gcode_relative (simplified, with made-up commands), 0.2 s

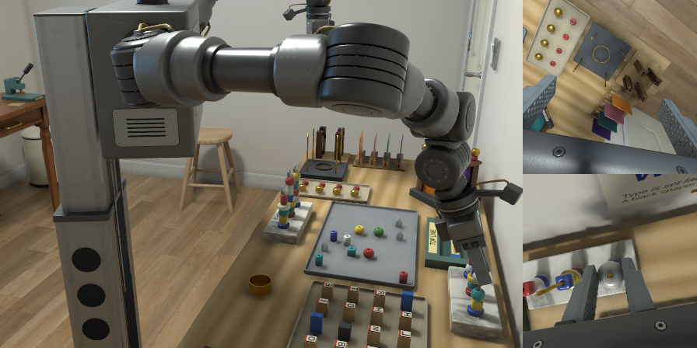R 617 -383 108, 38 -14 -91, -34 -94 0, 27. L 447 380 334, 0 0 -100, 0 100 0, 110. Camera 200 -1146 592, 6 93 -36, 100 -6 0

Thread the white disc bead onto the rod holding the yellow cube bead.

T1 G91 G1 X0.0 Y0.0 Z-12.2 A0.0 B0.0 C0.0 S21.1
